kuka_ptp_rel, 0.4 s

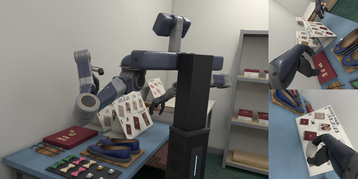R joints 87 85 -111 119 106 -36 -62, 373 -207 138, 24 5 -97, 28 95 12, 44, tips 14 14 125, 24 74 125, 7 70 125, -10 40 61, -21 40 55. L joints 106 74 -54 122 113 -92 -46, 302 328 313, 23 12 -97, -50 87 -1, 58, tips 15 -10 124, 24 -83 126, 7 -83 125, -10 -40 66, -21 -39 60. Torso joints 623. Base. Camera -802 812 553, 81 -57 -16, -56 -82 6

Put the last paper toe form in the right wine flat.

R: PTP_REL {A1 0.17, A2 -2.95, A3 5.96, A4 -15.92, A5 7.31, A6 -3.98, A7 -4.82}
R: GRIP(28.9)
R: SET_thumb({thumb_x 0.5, thumb_y 1.1, thumb_z 0.1})
R: SET_ring({ring_x 0.1, ring_y 0.9, ring_z -1.0})
L: PTP_REL {A1 -0.05, A2 0.18, A3 0.20, A4 -0.04, A5 0.20, A6 -0.04, A7 0.13}
SET_torso({t1 -1.0})
